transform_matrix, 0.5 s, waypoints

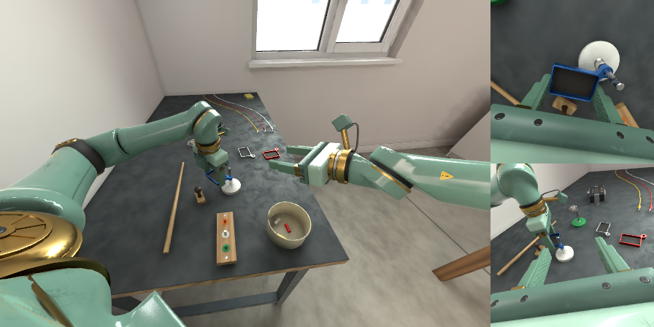R 545 151 186, 14 93 -34, 99 -15 0, 71. L 481 350 52, 2 0 -100, -15 -99 0, 64. Camera 217 47 449, 63 42 -65, 56 -83 0
right matrix: 0.048 0.989 0.141 0.545 0.338 -0.149 0.929 0.151 0.940 0.003 -0.341 0.186; gripper: 0.071
left matrix: 0.989 -0.148 0.020 0.481 -0.148 -0.989 -0.002 0.350 0.020 -0.001 -1.000 0.052; gripper: 0.064

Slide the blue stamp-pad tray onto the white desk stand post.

left matrix: 0.989 -0.144 0.021 0.481 -0.144 -0.990 0.001 0.351 0.020 -0.004 -1.000 0.042; gripper: 0.054
